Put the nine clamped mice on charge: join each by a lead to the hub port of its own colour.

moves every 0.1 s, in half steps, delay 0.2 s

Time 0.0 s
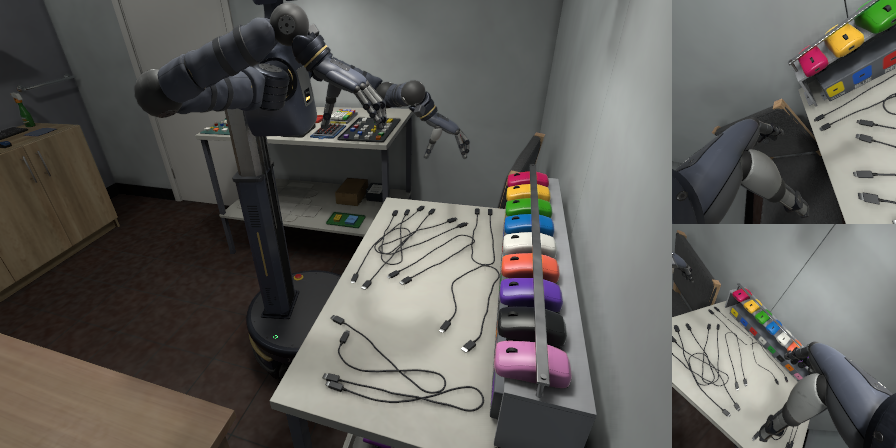C531 R507565459500600500599500484096t515488623i521606624m504606625r487607622l472604602e408543464 L580627556500600500401500516096t515512623i521394624m504394625r487393622l472396602e542597638

hold
Lm500502500
Li498500500m500519499r500511501l500502501
Li496500500m500544485r500542494l502524507
Li495500500m502555462r502563467l506554496
Lm502541456r503551448l507561468
Li498500500m502518469l505539455
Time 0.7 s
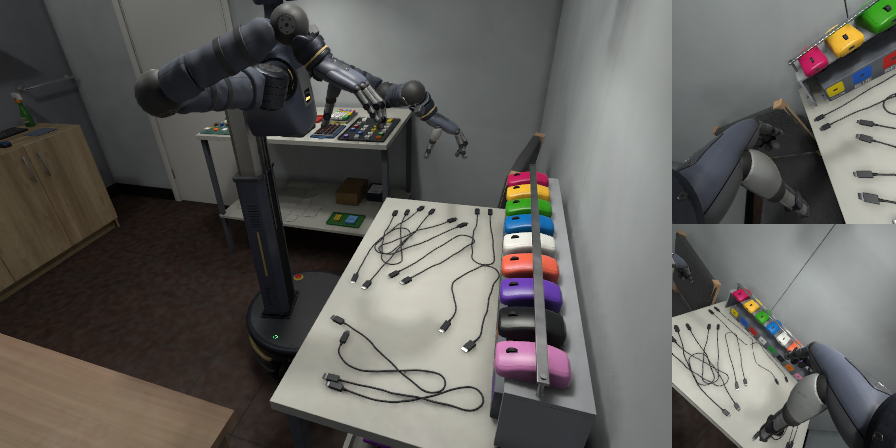C531 R507565459500600500599500484096t515488623i521606624m504606625r487607622l472604602e408543464 L580627556500600500401500516086t515512623i518395624m504428617r487423620l473411608e542597638

Ll501511465
Lm500501494l500499484
Lm500500495r500499495l500499494
Rm500498500 Ll501500497
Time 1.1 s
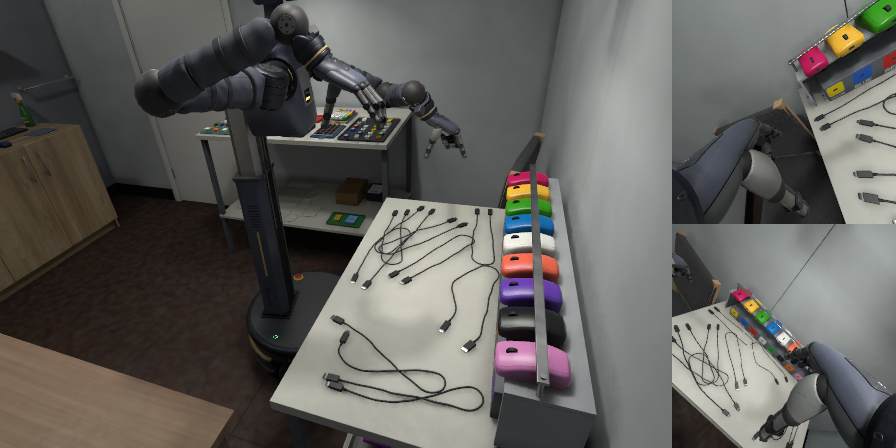C531 R507565459500600500599500484096t515488623i521606624m504606625r487607622l472604602e408543464 L580627556500600500401500516071t515512623i516395624m506457579r490461571l478462564e542597638

Ri498500500m500481499r500489501l500498501
Ri496500500m500456485r500458494l502476507
Ri495500500m502445462r502437467l506446496
Rm502459456r503449447l507439468
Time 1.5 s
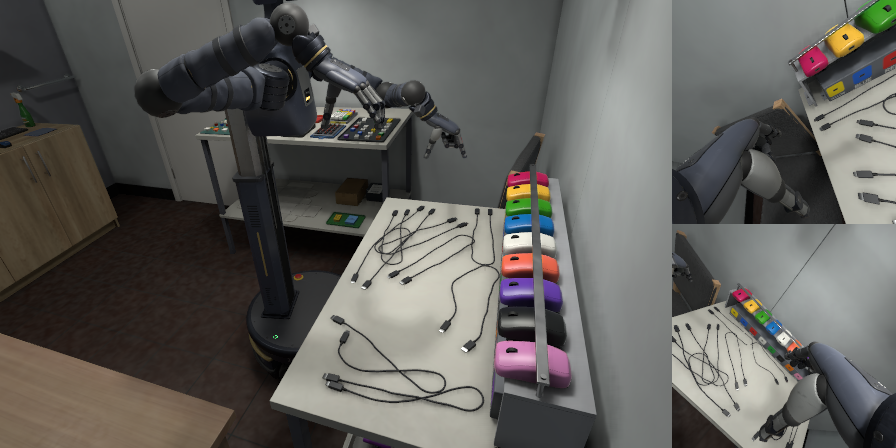C531 R507565459500600500599500484096t515488623i520606624m504594625r487599622l472602603e408543464 L580627556500600500401500516072t515512623i515395624m506457574r490460567l479461560e542597638

Ri498500500m502482469r502477457l505461455
Rl501489465
Rm500499494r500500496l500500486
Rt500501500i500499500m500500495r500501495l500501493
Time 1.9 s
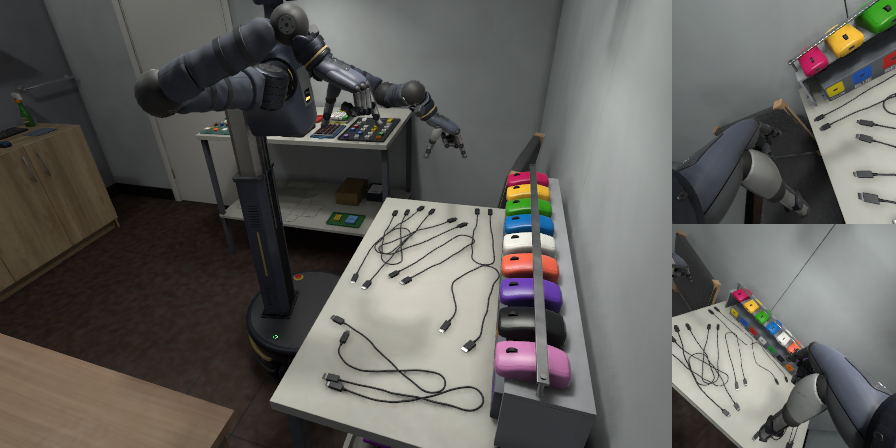C531 R507565459500600500599500484071t515488623i516605624m506544580r490540572l479537570e408543464 L580627556500600500401500516072t515512623i516395624m506457574r490460566l479461560e542597638

R504508508t500509501i500491501
R510520520t500513501i500489501
R520536536t500514499i499485495r500500499
R527550548t500512493i500486489
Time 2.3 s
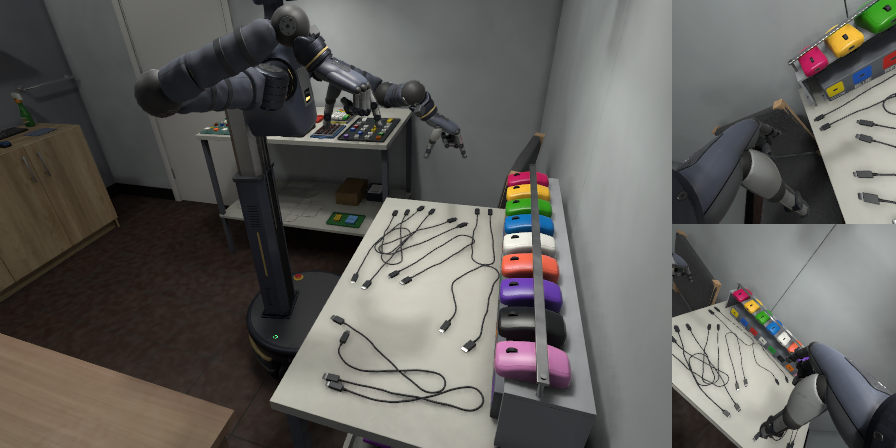C531 R507566460500600500599500484063t515493624i516599625m506544574r490541567l478539560e408543464 L580627556500600500401500516072t515512623i515395624m506457574r490460566l479461560e542597638

R533558556t500513486i501486483
R535564561t500511485i501489488
R538568564t501512489i501490494
R538570564t501512495i501490499
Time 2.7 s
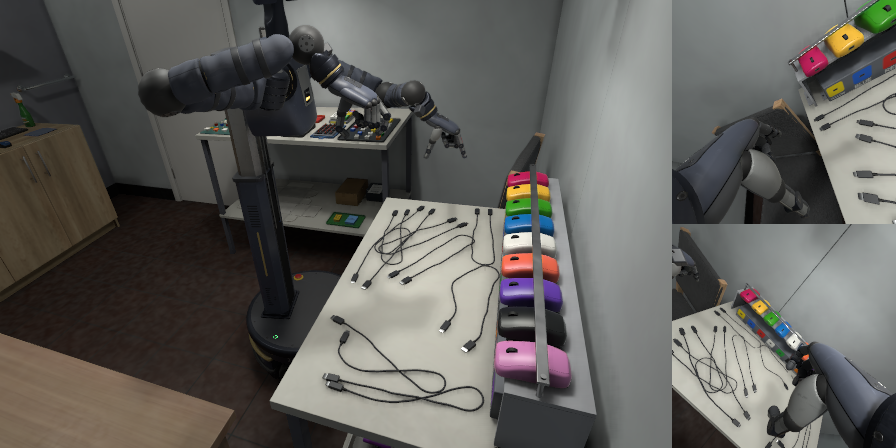C531 R514578471500600500599500484035t515512614i516579611m506544574r490540566l478539559e411543463 L580627556500600500401500516072t515512623i516395624m506457574r490460566l479461560e542597638

R538570564t501509498i500494500
R538568566t501503499i501495500
R535564563
R532560558
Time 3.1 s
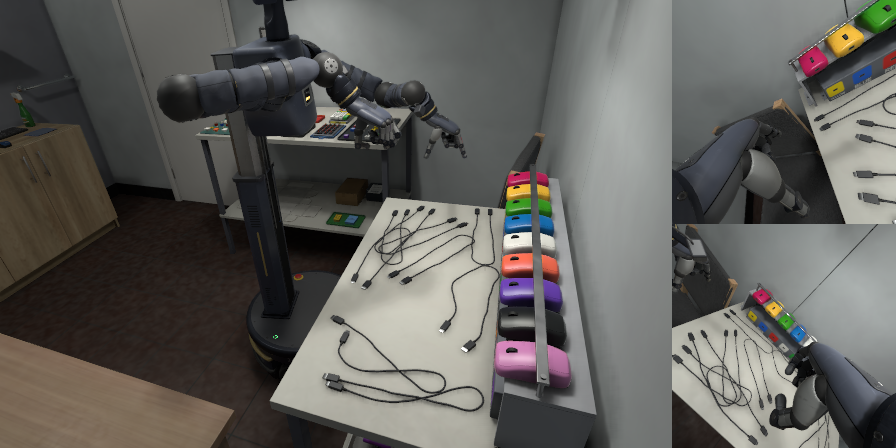C531 R522593485500600500599500484017t517524607i517569608m506543574r490540566l478539559e422545457 L580627556500600500401500516072t515512623i515395624m506457574r490460566l479461560e542597638

R527552548t500502500
R522540536t500503500
R512522523t500503500
R503508509t500500499i500497499
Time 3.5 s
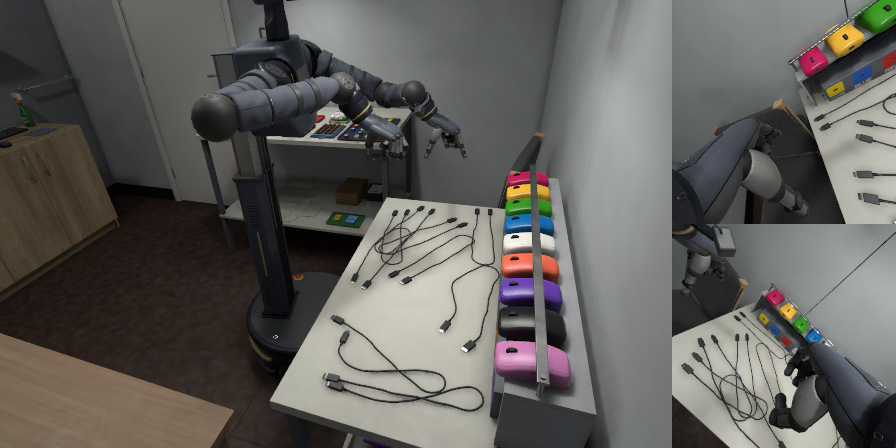C531 R529605497500600500599500484016t517525606i518567608m506543574r490540566l478539559e438555451 L580627556500600500401500516072t515512623i515395624m506457574r490460566l479461560e542597638

Rt500503499i500494498m500500498r500500498l501501498
Rt500501500i500498499m501500500r500500499l501500500
Ri500502501m500500501r500500501
Rr500500501 B500500498
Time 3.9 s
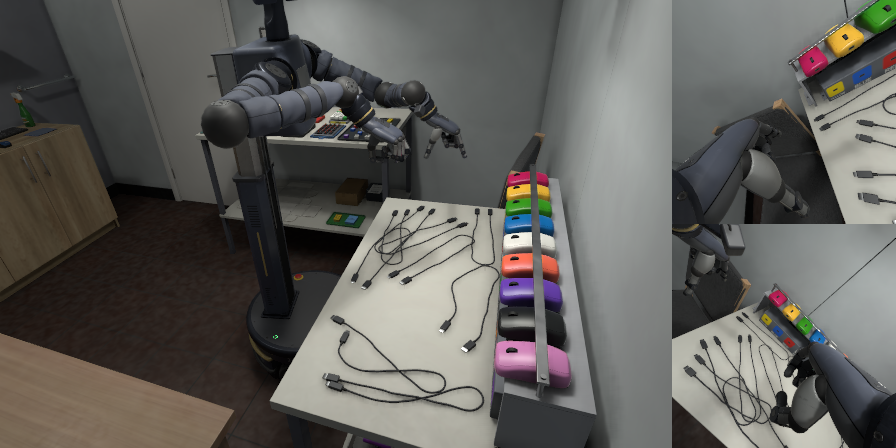C531 R530607499500600500599500484011t517527606i518563607m506543573r490540565l479539558e443558451 L580627556500600500401500516072t515512623i515395624m506457574r490460566l479461560e542597638

B500500493
B500500486
B500500479
R499500497 B500500473
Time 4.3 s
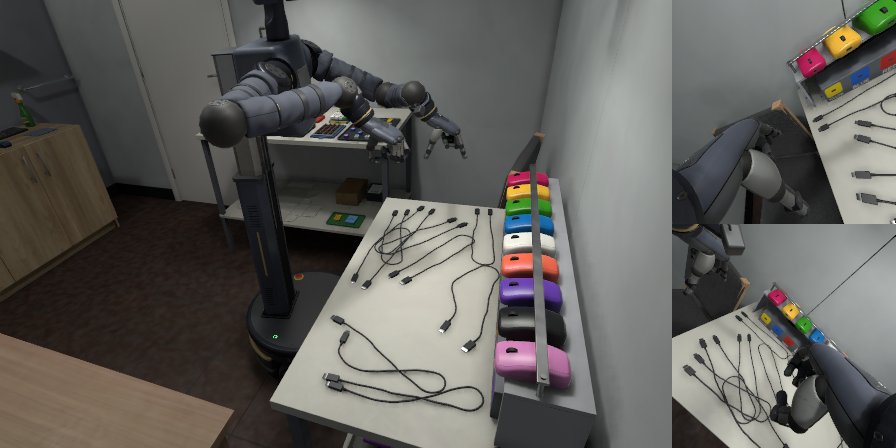C531 R529607498500600500599500483012t517527606i518566608m506543574r490540566l479539559e442558451 L580627554500600500401500517072t515512623i515395624m506457574r490460566l479461560e543597637

B500500467
B500500461
L499500497 B500500454
R498500499 B500500449
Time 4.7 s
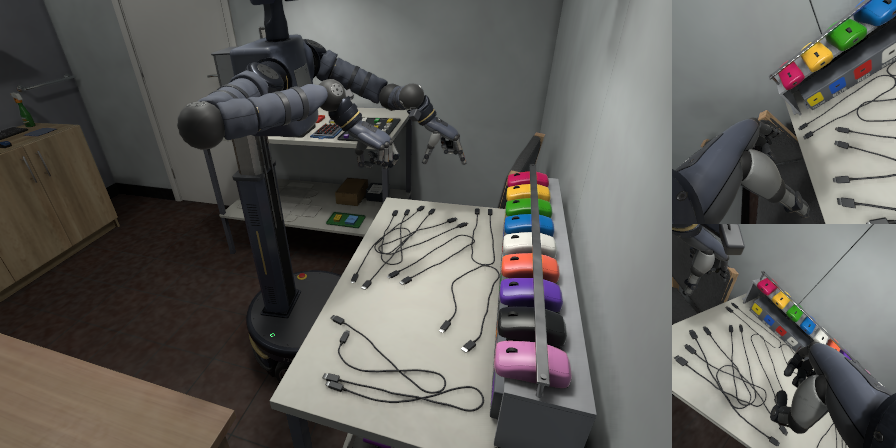C531 R520607490500600500597500474012t517527606i518566608m506543574r490540566l479539559e431558451 L576627542500600500403500525072t515512623i515395624m506457574r490460566l479461560e546597629

B500500444
B500500439
B500500434
B500500430
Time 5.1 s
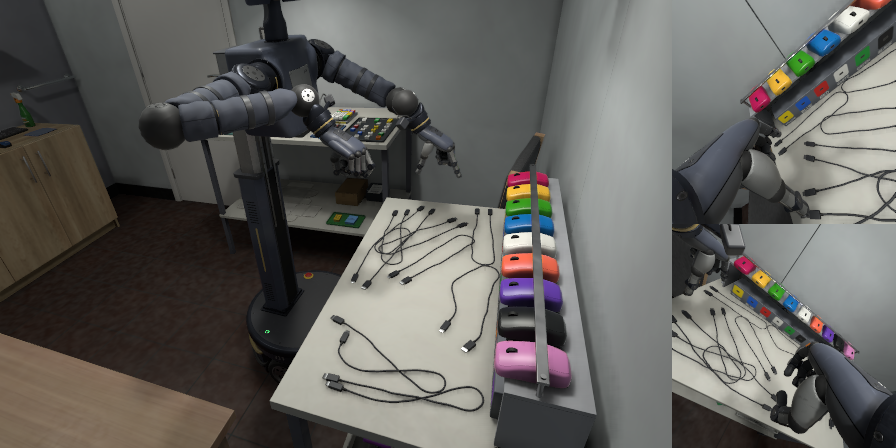C531 R503607479500600500591500459012t517527606i518566608m506543574r490540566l479539559e409558455 L566627521500600500409500541072t515512623i515394624m506457574r490460566l479461560e551597613

R497498501 L498498499 B500500427
B500500424
B500500421
R500500500 B500500419
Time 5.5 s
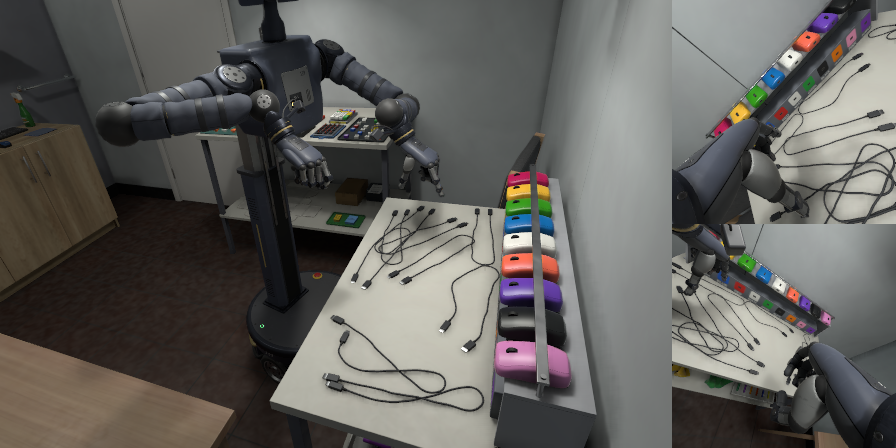C531 R477607469500600500580500441012t517527606i518566608m506543574r490540566l479539559e381558465 L548627496500600500419500559072t515512623i515394624m506457574r490460566l479461560e553597590

B500500417
B500500416
B500500415
B500500415
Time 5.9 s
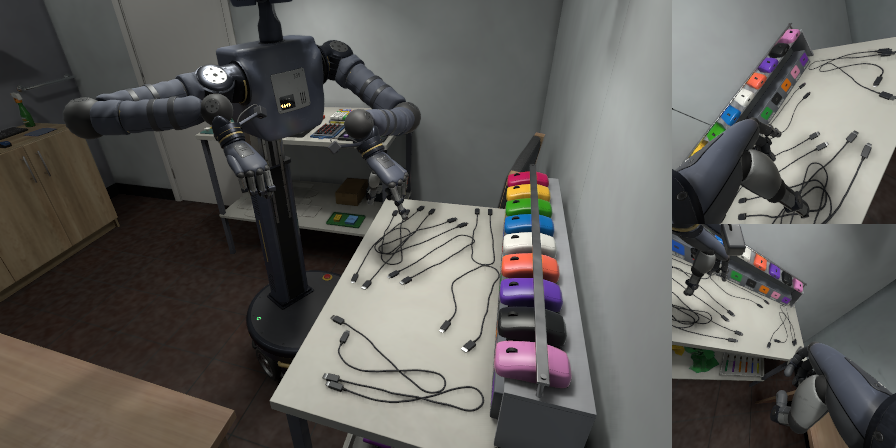C531 R446607464500600500563500423012t517527606i518566608m506543574r490540566l479539559e352558484 L522627473500600500437500577072t515512623i515394624m506457574r490460566l479461560e549597563

B500500416
B500500417
B500500418
B500500420
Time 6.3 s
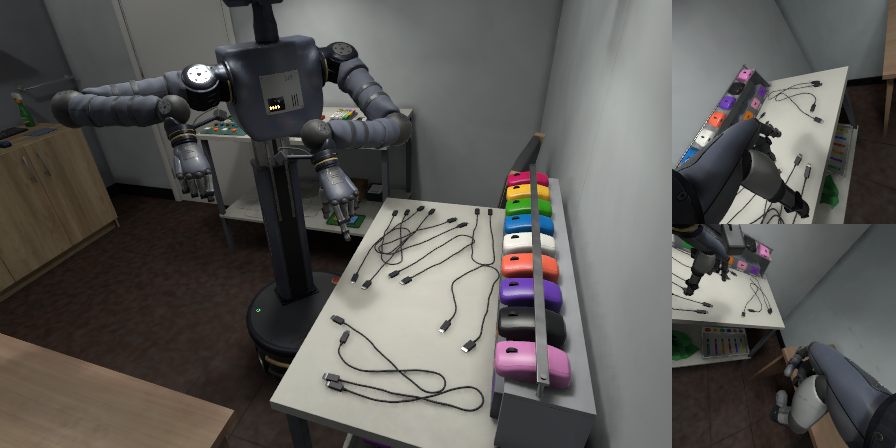C531 R414607468500600500542500409012t517527606i518566608m506543574r490540566l479539559e328558511 L489627457500600500458500591072t515512623i515394624m506457574r490460566l479461560e539597537

B500500424
B500500427
B500500430
L502500501 B500500434
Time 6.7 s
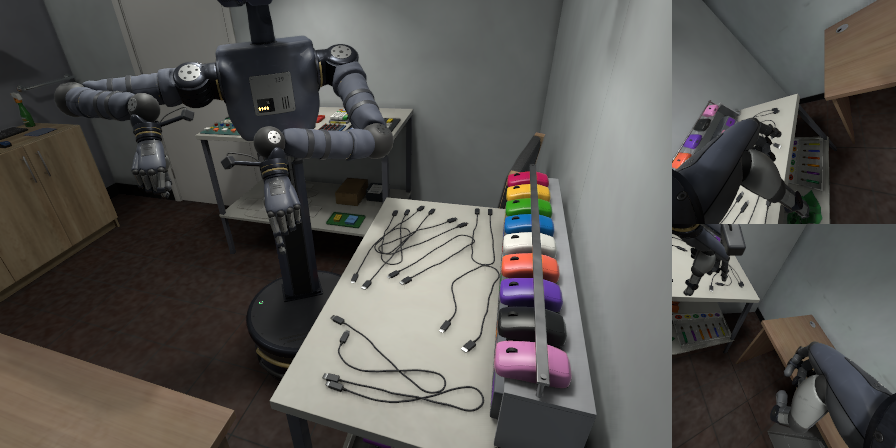C531 R385607478500600500519500402012t517527606i518566608m506543574r490540566l479539559e312558541 L456627450500600500481500598072t515512623i515394624m506457574r490460566l479461560e523597516

B500500439
L502500501 B500500445
B500500450
B500500455
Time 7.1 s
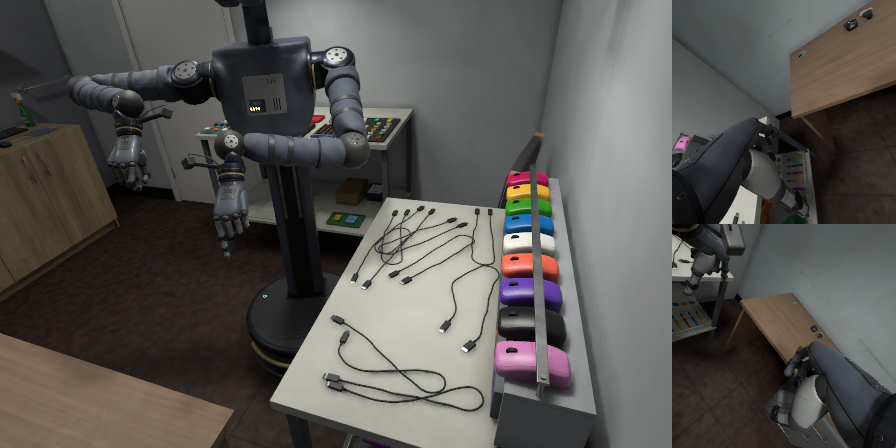C531 R364607492500600500499500400012t517527606i518566608m506543574r490540566l479539559e305558568 L429627450500600500501500600072t515512623i515394624m506457574r490460566l479461560e506597501

R503500499 B500500460
L502500501 B500500467
B500500474
L503500499 B500500480
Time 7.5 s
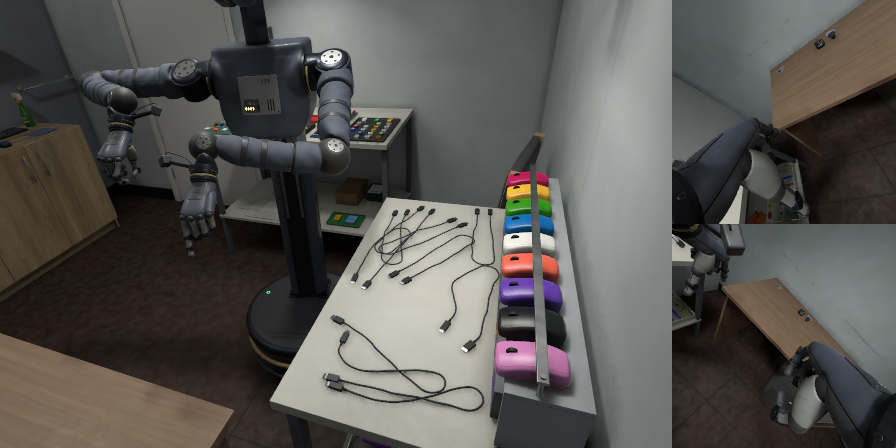C531 R352607503500600500486500401012t517527606i518566608m506543574r490540566l479539559e303558588 L410627453500600500514500599072t515512623i515394624m506457574r490460566l479461560e493597493

R503498499 B500500486
L503500499 B500500493
hold
hold
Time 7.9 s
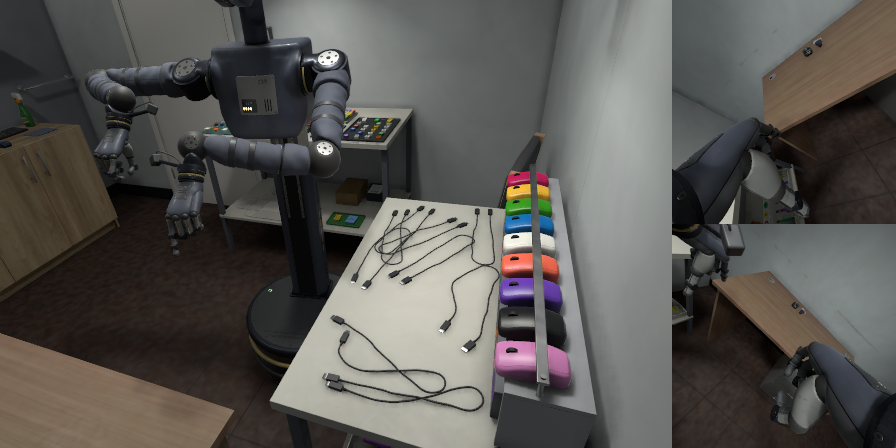C531 R348607508500600500481500402012t517527606i518566608m506543574r490540566l479539559e303558596 L403627455500600500519500598072t515512623i515394624m506457574r490460566l479461560e487597490

hold
B503500500
B511500500
B523500500
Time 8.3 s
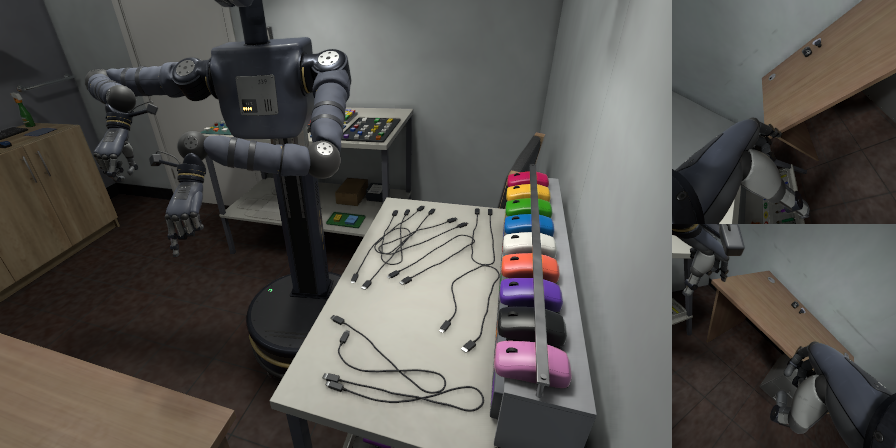C531 R348607508500600500481500402012t517527606i518566608m506543574r490540566l479539559e303558597 L403627455500600500519500598072t515512623i515394624m506457574r490460566l479461560e486597490

B534500500
B544500500
B552500500
B558500500
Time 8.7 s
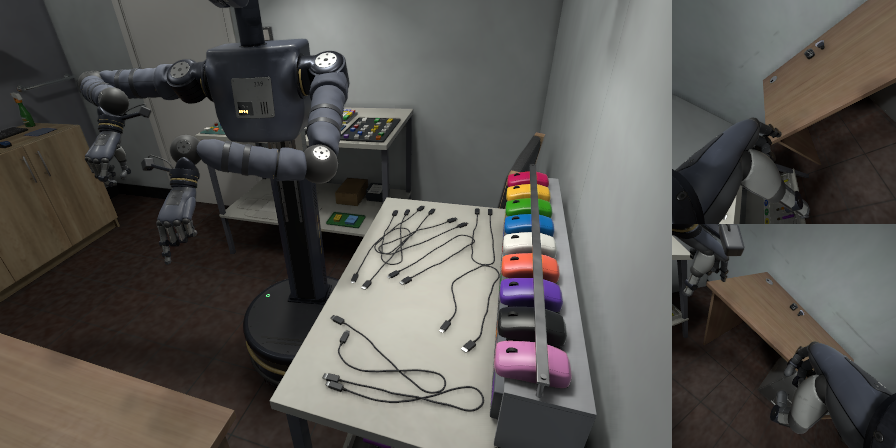C531 R345607497500600500481500402012t517527606i518566608m506543574r490540566l479539559e301558588 L401627445500600500519500598072t515512623i515395624m506457574r490460566l479461560e485597481

B562500499
B565500499
B566500500
B565500500
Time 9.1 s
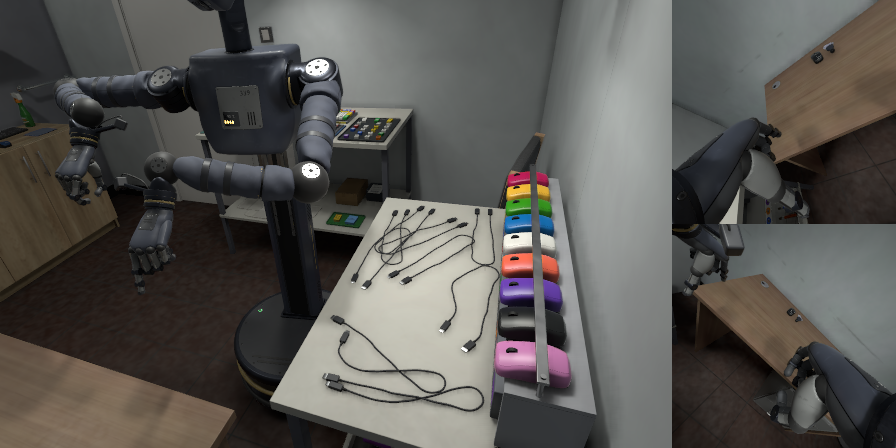C531 R340607472500600500481500402012t517527606i518566608m506543574r490540566l479539559e296558564 L396627419500600500519500598072t515512623i515395624m506457574r490460566l479461560e480597457

B561500500
B555500500
B547500500
B538500500
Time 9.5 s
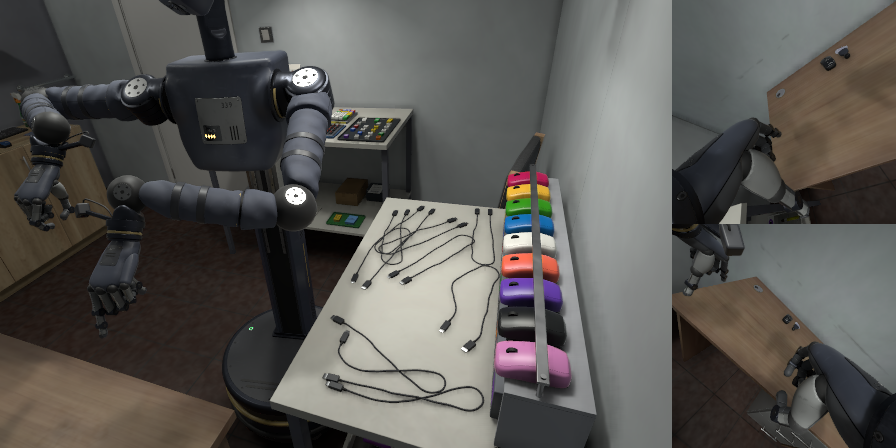C531 R335607444500600500481500402012t517527606i518566608m506543574r490540566l479539559e291558536 L390628391500600500519500598072t515512623i515394624m506457574r490460566l479461560e474597429

B528500500
B518500500
hold
B501500506
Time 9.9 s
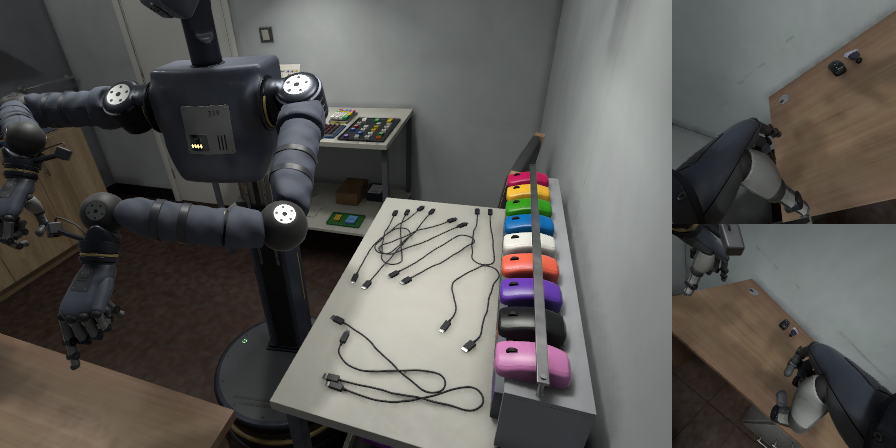C531 R332608429500600500481500402012t517527606i518566608m506543574r490540566l479539559e287558519 L387628376500600500519500598072t515512623i515394624m506457574r490460566l479461560e471597413

B501500516
B504500527
L504502495 B505500537
R503502490 L504504493 B507500546
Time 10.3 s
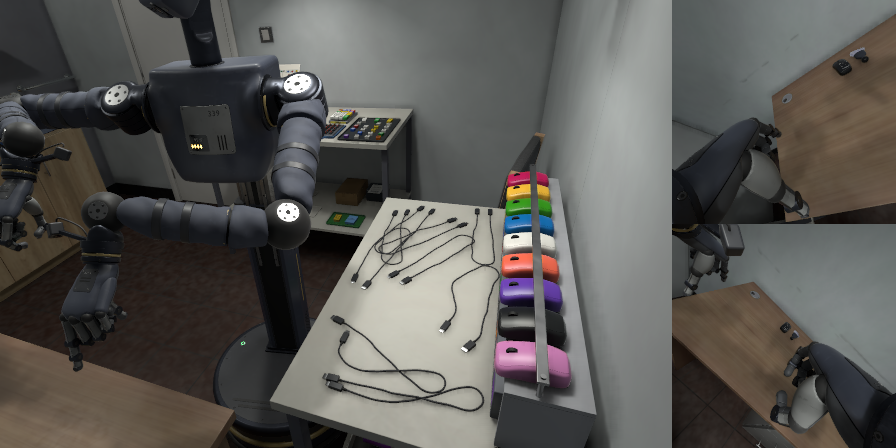C531 R334607426500600500483500401012t517527606i518566608m506543574r490540566l479539559e287558515 L391627375500600500517500599072t515512623i515394624m506457574r490460566l479461560e472597411

B508500555
B509500562
L502498501 B509501568
L503500499 B510501573
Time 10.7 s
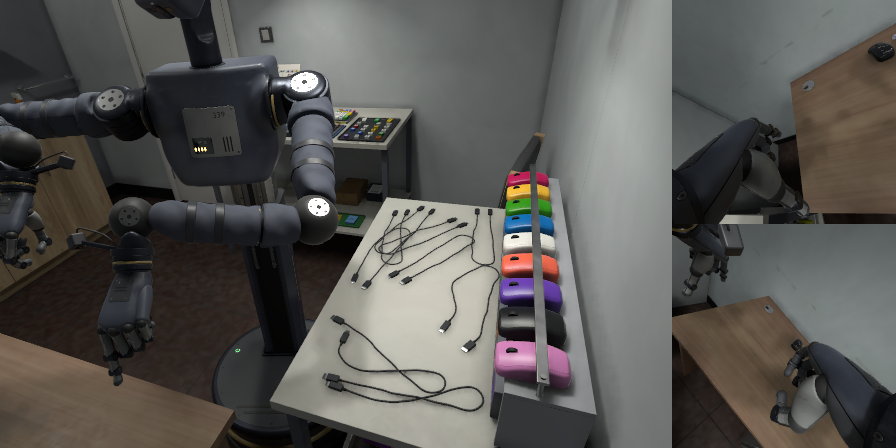C531 R348607409500600500498500400012t517527606i518566608m506543574r490540566l479539559e287558493 L411627367500600500502500600072t515512623i515394624m506457574r490460566l479461560e485597415

R503500499 B511501576
B511501578
B511501579
B511501579
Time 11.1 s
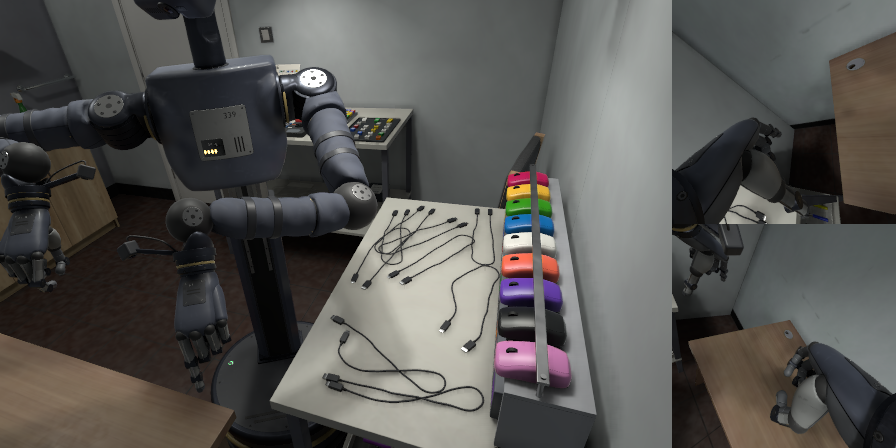C531 R372607389500600500520500402012t517527606i518566608m506543574r490540566l479539559e295558458 L444627363500600500480500598072t515512623i515394624m506457574r490460566l479461560e505597426

B511501576
B511501573
B510501568
B509501562
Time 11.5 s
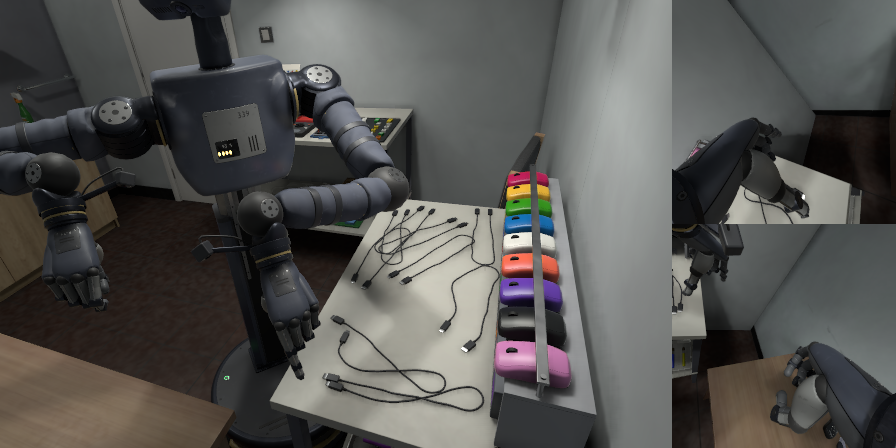C531 R402607375500600500543500410012t517527606i518566608m506543574r490540566l479539559e311559423 L478627366500600500457500590072t515512623i515394624m506457574r490460566l479461560e522597442

B507500554
B506500546
B505500537
R497500501 B504500528
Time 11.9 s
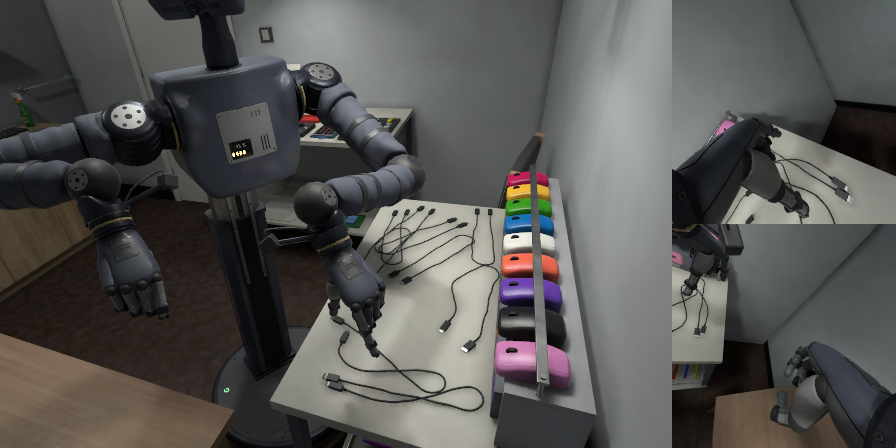C531 R427607369500600500558500419012t517527606i518566608m506543574r490540566l479539559e329559399 L503628374500600500442500581072t515512623i515394624m506457574r490460566l479461560e534597457

L498500499 B503500517
R496500501 L496500499
hold
L496498501
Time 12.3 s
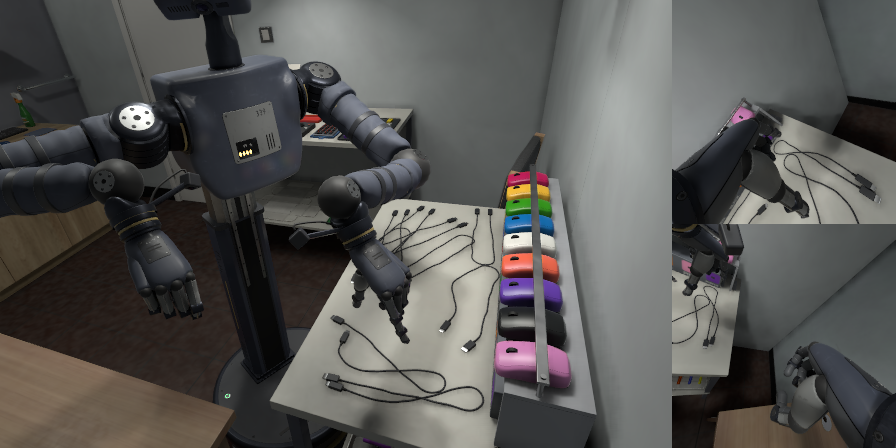C531 R437607368500600500564500423012t517527606i518566608m506543574r490540566l479539559e339558389 L513627378500600500436500577072t515512623i515394624m506457574r490460566l479461560e538597465

hold
hold
hold
R500504500 L500504500
